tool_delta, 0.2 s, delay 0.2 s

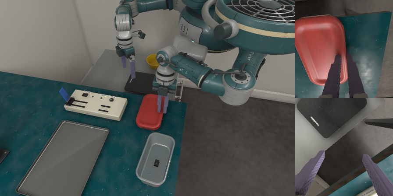R -95 548 667, 0 100 0, 52 0 -86, 80. L 49 573 454, -4 99 -17, 97 0 -24, 11. Camera 600, -1 74 67, 100 2 0

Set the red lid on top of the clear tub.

R500500500 L494501474500500500497
